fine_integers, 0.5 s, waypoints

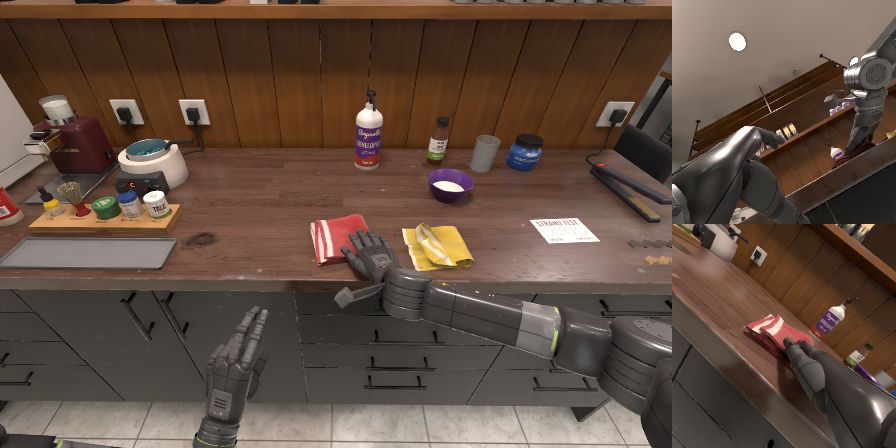R 573 -67 877, 35 8 -93, 91 20 36, 30, tips 56 104 74, 27 144 96, 4 154 102, -18 145 97, -40 123 85. L 398 134 913, 96 -25 -12, -12 3 -99, 96, tips 15 12 123, 24 -106 124, 7 -106 125, -10 -41 66, -21 -39 60. Base. Head 0 39. Camera 83 0 1443, 77 0 -64, 0 -100 0
57269,-6673,87666,18017,22494,4136,3000,5585,10363,7404,2679,14363,9622,398,15364,10178,-1769,14517,9704,-4018,12293,8503,39778,13432,91261,-11519,14954,-13262,9600,1476,1240,12288,2399,-10562,12435,655,-10612,12531,-1039,-4072,6584,-2124,-3886,5995,0,0,0,-15,6820

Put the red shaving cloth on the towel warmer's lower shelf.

56966,-6856,87550,16886,23560,4291,2860,5566,10383,7499,2699,14290,9681,425,15224,10261,-1770,14431,9711,-3984,12257,8563,39720,13499,91252,-11522,14954,-13261,9600,1479,1256,12321,2392,-10561,12444,650,-10629,12529,-1046,-4069,6595,-2089,-3890,5999,-3,-66,0,5,6801
